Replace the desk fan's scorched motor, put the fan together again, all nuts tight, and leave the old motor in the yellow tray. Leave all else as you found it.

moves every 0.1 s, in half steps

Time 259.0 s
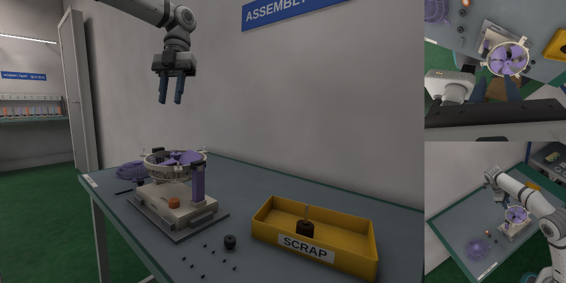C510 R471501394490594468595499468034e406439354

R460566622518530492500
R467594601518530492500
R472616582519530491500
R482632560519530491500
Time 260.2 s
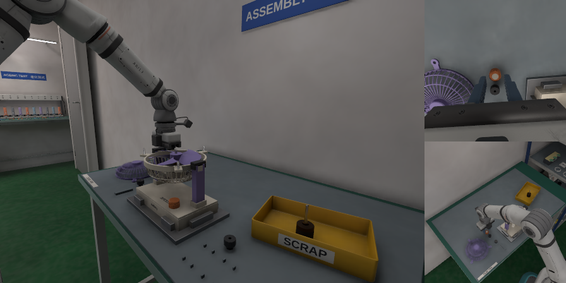C510 R462558424500600500567500426034e411448367

hold
R500512500
R498526499
R498532499502500501500
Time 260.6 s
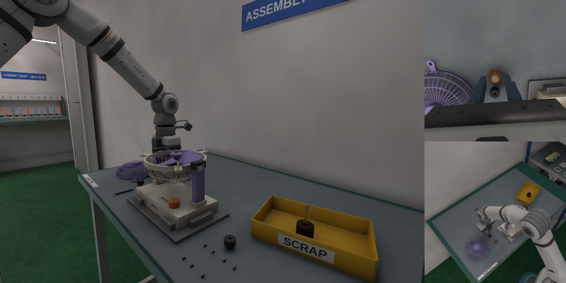C510 R462561424500600500567500426034e411448368

R500530500
R501520498
R500512500500500500483
hold
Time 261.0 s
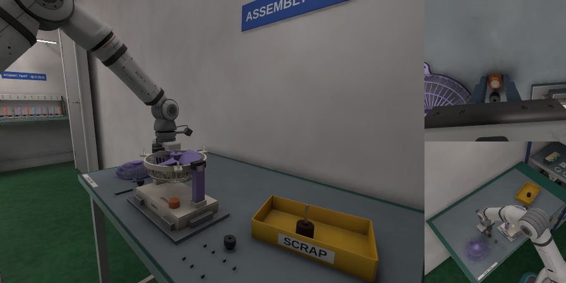C510 R462565424500600500567501426027e413450370

hold
R500500500
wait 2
R501474498500482500490
R501444498500460500500
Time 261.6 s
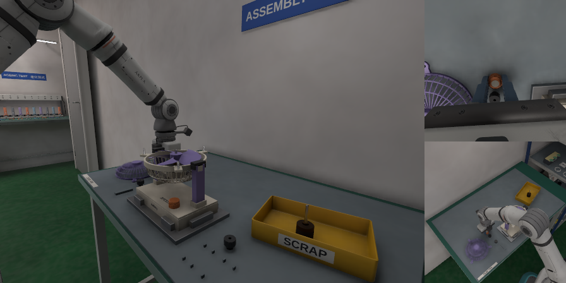C510 R462564424500600500571500429025e412449369

R503416493500434500500
R506404485500414500500
R510402472500404500500
R513404458500402500500
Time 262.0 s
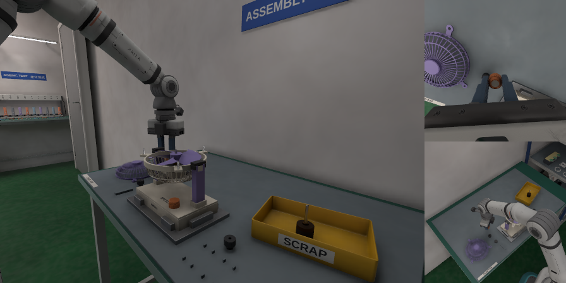C510 R463545420500600501598500478024e407443361

R519414445499400502500
R523426434499400502500
R526440422500400500500
R528452412500400500500
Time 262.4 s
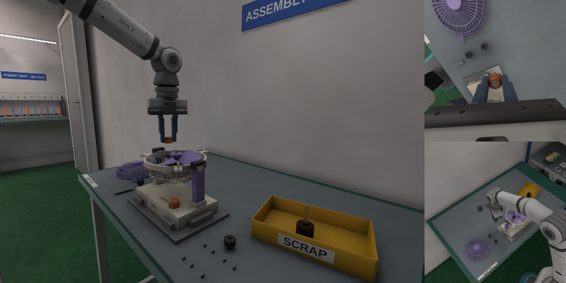C510 R468529407500600501588500548024e402437351

R531466405500400500500
R534478404500400500500
R533486401498400499500
R529494404498402499500
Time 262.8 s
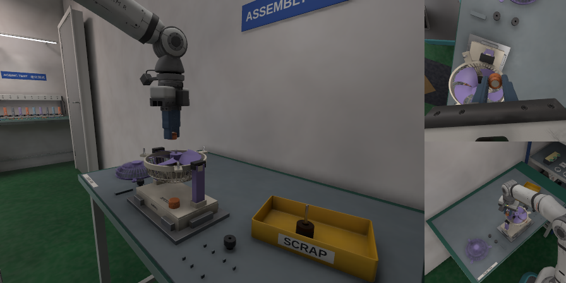C510 R474523387500600500534500594024e400434341

R525506419500416500500
R519514443500436500500
R512510470500464500500
hold
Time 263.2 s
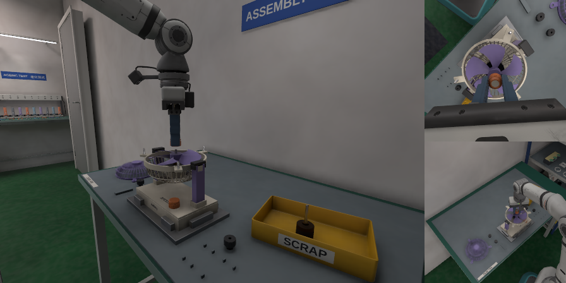C510 R478525374500600500488500599024e401433337

hold
hold
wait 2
R500502500
R500504500
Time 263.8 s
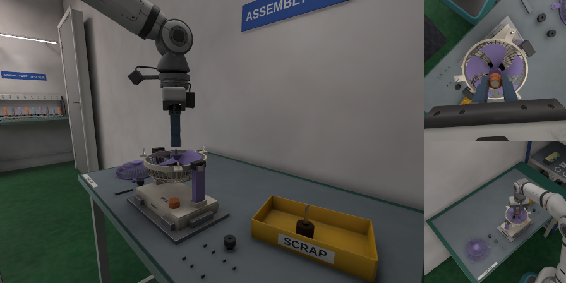C510 R478525374500600500487500599024e401433337

R500508500
R500510500
R500510500
R500510500
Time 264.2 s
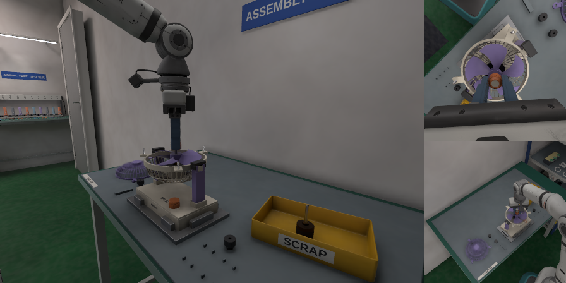C510 R479527374500600500487500599024e401434338

R500510500
R500510500
hold
R500500500
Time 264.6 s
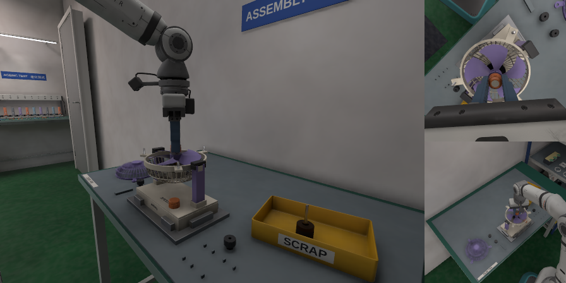C510 R478529374500600500487500599024e402434338

hold
hold
hold
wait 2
R500500500498548499500
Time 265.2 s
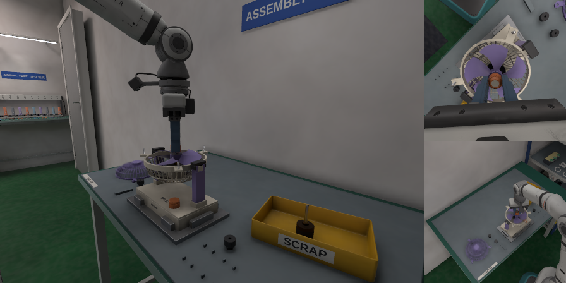C510 R478529374500600500490500600024e402434338

R500500500498598499500
R500500500498620499500
R500500500498622499500
R500500500498622499500
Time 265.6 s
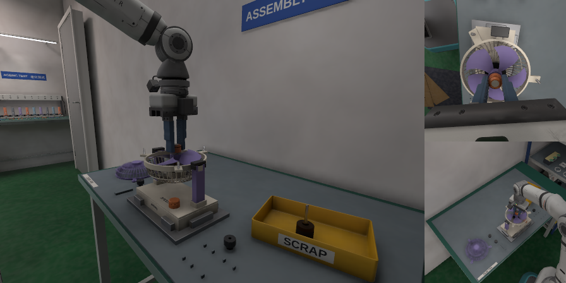C510 R478529374500600500569500573024e402434338

R500500500498622499500
R500500500498622499500
R499500502498624499500
R499500502500624500500
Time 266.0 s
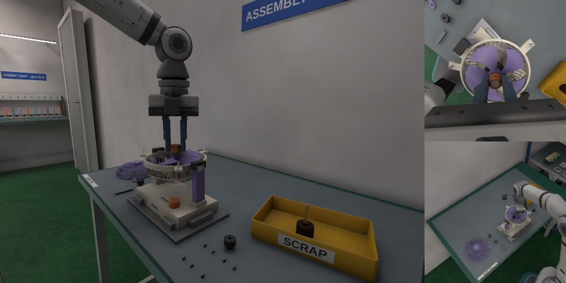C510 R478529374500600500600500492024e402434338

R500500500500622500500
R499500502500622500500
R499500502500622500500
R500500500500622500500
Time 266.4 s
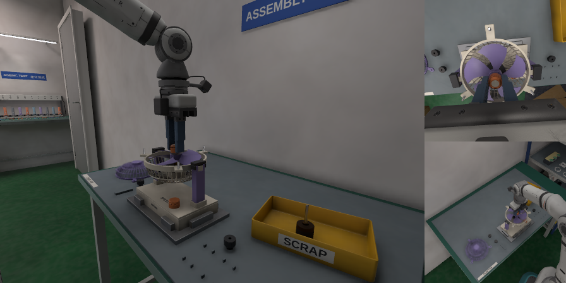C510 R478529374500600500558500418024e401434338

R500500500500624500500
R500500500500624500500
R500500500500622500500
R500500500500622500500
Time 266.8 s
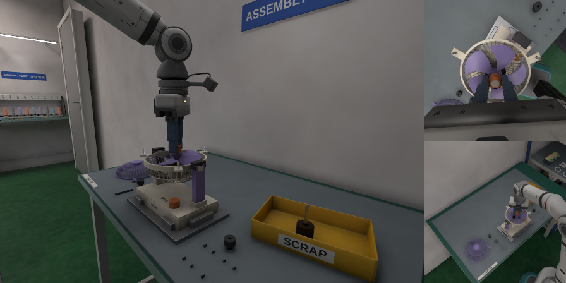C510 R478529374500600501473501404024e401434338

R500500500498622499500
R500500500498622499500
R500500500500622500500
R500500500498622499500
